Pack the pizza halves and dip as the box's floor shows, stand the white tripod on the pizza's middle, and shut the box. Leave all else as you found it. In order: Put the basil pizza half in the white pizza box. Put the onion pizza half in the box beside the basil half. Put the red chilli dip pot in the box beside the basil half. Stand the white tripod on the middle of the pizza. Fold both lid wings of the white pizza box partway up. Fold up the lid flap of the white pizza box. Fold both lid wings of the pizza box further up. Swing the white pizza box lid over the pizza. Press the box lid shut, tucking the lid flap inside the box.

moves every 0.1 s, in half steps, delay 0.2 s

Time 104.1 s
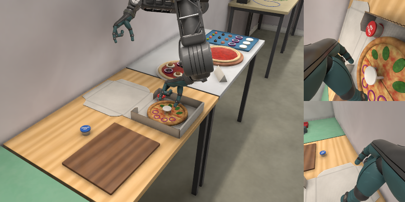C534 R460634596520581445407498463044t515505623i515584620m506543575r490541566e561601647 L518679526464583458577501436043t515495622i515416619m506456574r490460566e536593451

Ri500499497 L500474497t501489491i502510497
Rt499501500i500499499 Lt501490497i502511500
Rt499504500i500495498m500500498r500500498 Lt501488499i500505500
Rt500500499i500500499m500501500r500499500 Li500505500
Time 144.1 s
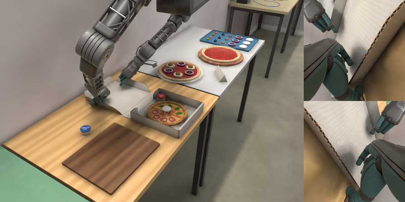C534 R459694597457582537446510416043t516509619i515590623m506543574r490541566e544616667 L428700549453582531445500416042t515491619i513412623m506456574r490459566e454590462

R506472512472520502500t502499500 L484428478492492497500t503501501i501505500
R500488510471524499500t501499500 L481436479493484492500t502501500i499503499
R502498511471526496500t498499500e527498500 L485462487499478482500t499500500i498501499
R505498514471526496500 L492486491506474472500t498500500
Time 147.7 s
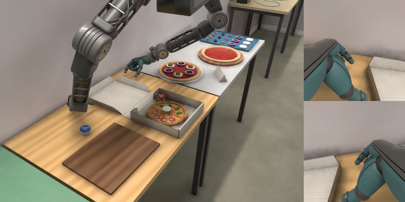C534 R465693612450563441427506568049t515503624i515591625m506543574r490541566e586617632 L416693536533563570592495462049t515497624i515409626m506456574r490459566e452586460

hold
hold
R500500500500502500500
R500500500
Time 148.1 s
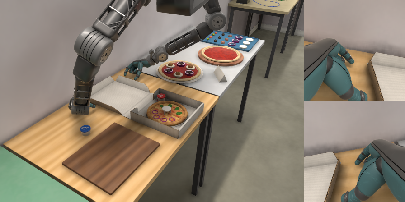C534 R465696611450563441427506568049t515503624i515591625m506543574r490541566e584618630 L416697537533563570592494462049t515497624i515409626m506456574r490459566e452589462

R500500500500500500500 L500500500
L500500503
hold
hold
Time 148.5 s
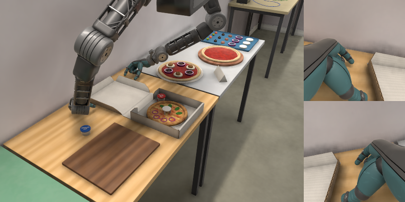C534 R465696611450563441427506569049t515503624i515591625m506543574r490541566e584618630 L416697536533563570592494462049t515497624i515409626m506456574r490459566e452589462

hold
hold
R487502488500502500500 L505504516
R472504474500504500500 L514508532500498500500
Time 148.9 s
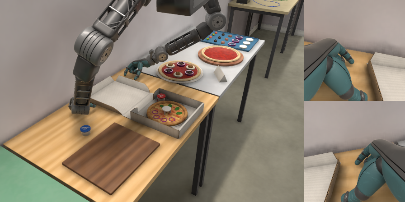C534 R465696611450563441427506568049t515503624i515591625m506543574r490541566e584618630 L417697537533563570592494462049t515497624i515409626m506456574r490459566e452589462

R464500464500504500500 L518506540
R470494466500504500500 L518496530500498500500
R487478473496502502500 L518474516504500495500
R504456478490500503500 L522452501507500490500
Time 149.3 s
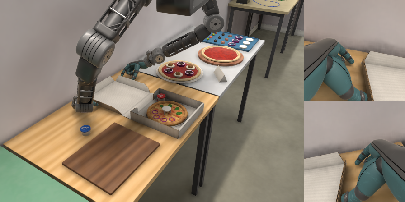C534 R459696606448563443429506570049t514503624i515591625m506543574r490541566e580620622 L419697543532563571593494463049t513497624i515409626m506456574r490459566e453591463

R517434483484498505500t503499500 L524432491512502487500t504502500
R524422481480498507500t504499500 L528424486513502485500t505503500
R523428482481498506500e539480541 L524432488513502485500t506503500
R516444485484498505500t505499500 L519448491511500488500t506503500
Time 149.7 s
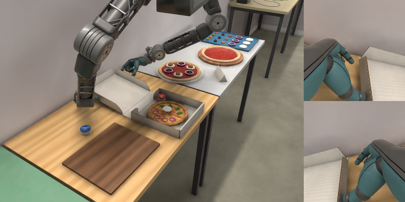C534 R461684603447556437428510569049t512503624i515591625m506543574r490541566e586617626 L424685542537556574592490462048t512496624i515409626m506456574r490459566e453582457

R509466492 L511470498
Rt506500501
Rt507500501 Lt505501501
Lt505500501
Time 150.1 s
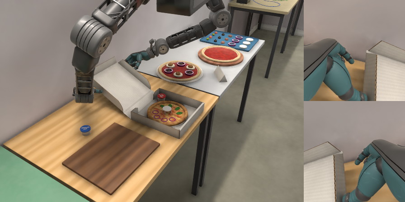C534 R464676601447551432427512567050t513502624i515591625m506543574r490541566e590615631 L426678540540551576591487461051t514498624i515409626m506456574r490459566e453577453

hold
Rt506501500
Lt504499500
Rt506501500
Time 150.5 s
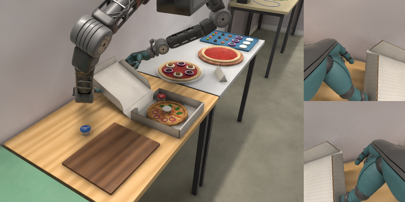C534 R464676601447551432427512567050t515502624i515591625m506543574r490541566e590615631 L426678540540551576591487461051t515499625i515409626m506456574r490459566e453577453

R495498496497498500500t506502500 L501500506503504500500t504498500
R494496495498490503500 L502498507503512500500
R490492493496480505500 L503496512506520499500t504498500
R489490492495472506500 L505494516507528500500
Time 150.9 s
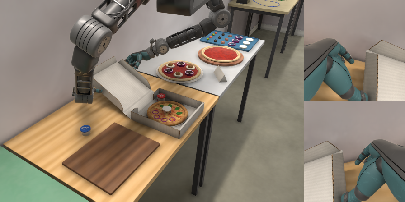C534 R464676600448550430425512565049t515503624i515591625m506543574r490541566e589615635 L426678540543550575589487457050t516497625i515409626m506456574r490459566e452577454

R487490491494466508500 L507494518510534500500
R487490491494462508500t504500501 L507492518510538500500t503499500
R488490489494462508500 L507492518508538499500t502499500
R488490489494462508500 L507492518508538499500
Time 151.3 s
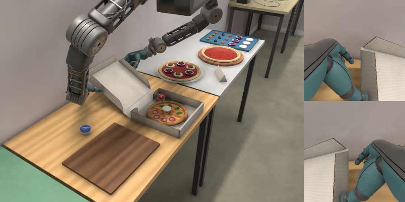C534 R462674597463546419412509546049t516503624i515591625m506543574r490541566e577614658 L428676543559546567578490438050t517497624i515409626m506456574r490459566e447578459

R495486489499468512500 L510486510512534504500
R507476490506478519500t503502500 L517474500518524513500t501498500
R521466481510486527500t502503500 L525464489522514521500
R529460477511492533500 L531460481524506525500t501498500
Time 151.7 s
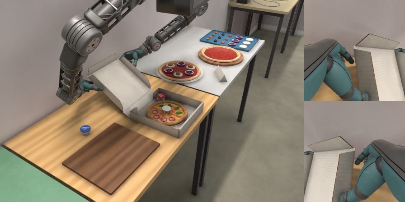C534 R462671595477543413403501526051t517501625i515591625m506543574r490541566e564610674 L430673545571543556562499422050t516498624i515409626m506456574r490459566e443580463

R528456478513496537500t500502500 L530456482527502527500t500499500
R530456480513498537500 L530456482527502527500
R532456476513498537500 L533456482528502526500
R533456475513500537500t500501500 L535458479528502526500
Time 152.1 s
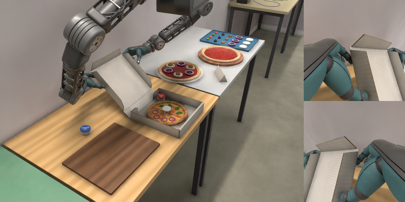C534 R467663591471545415405476520048t516504625i515591625m506543574r490541566e574610669 L436665541565545561557524422049t516496624i515409626m506456574r490459566e448576457

R540456470512500538500 L543458475530502527500t501499500
R549456464512500538500t501501500 L552458469531502525500
R554456460510500540500 L556458467531502522500
R557458460509500539500t501502500 L559460467531502522500
